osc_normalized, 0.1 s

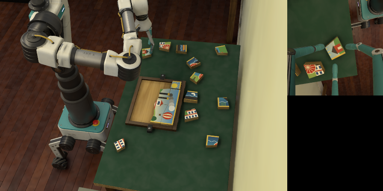R 403 166 45, 1 -1 -100, -72 69 -1, 65, tips 0 -39 200, 33 19 200, -34 19 200. Base. Camera 777 -1129 1354, -20 59 -78, 98 19 -10

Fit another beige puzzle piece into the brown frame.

[-0.003, 0.002, -0.003, 0.000, 0.000, 0.000, 0.26, 0.000, 0.000, 0.000, 0.000, 0.000, 0.000, 0.000, 0.000, 0.000, 0.000, 0.000, 0.000]
